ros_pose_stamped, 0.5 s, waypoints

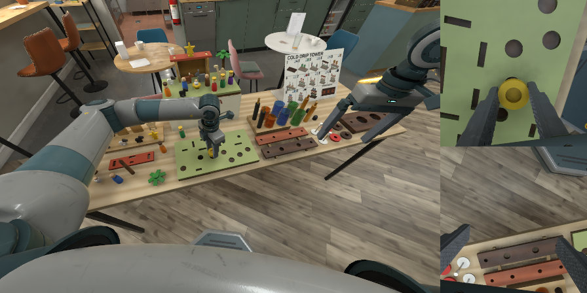R 479 -353 280, 0 0 -100, 0 100 0, 128. L 524 87 65, 0 0 -100, -75 -66 0, 42. Base. Camera 129 7 638, 60 7 -80, 11 -99 0
right_pose: {position: {x: 0.4792, y: -0.3530, z: 0.2801}, orientation: {x: 0.000, y: -1.000, z: 0.000, w: 0.001}}
right_gripper: {position: 0.1280}
left_pose: {position: {x: 0.5241, y: 0.0867, z: 0.0652}, orientation: {x: -0.912, y: 0.410, z: 0.001, w: 0.001}}
left_gripper: {position: 0.0421}
base: {forward: 0.0000, left: 0.0000, turn_left: 0.000}

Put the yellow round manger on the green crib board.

right_pose: {position: {x: 0.4793, y: -0.3529, z: 0.2801}, orientation: {x: 0.000, y: -1.000, z: 0.000, w: 0.000}}
left_pose: {position: {x: 0.5261, y: 0.0872, z: 0.0556}, orientation: {x: -0.912, y: 0.410, z: 0.000, w: 0.000}}
left_gripper: {position: 0.0324}
base: {forward: 0.0000, left: 0.0000, turn_left: -0.001}
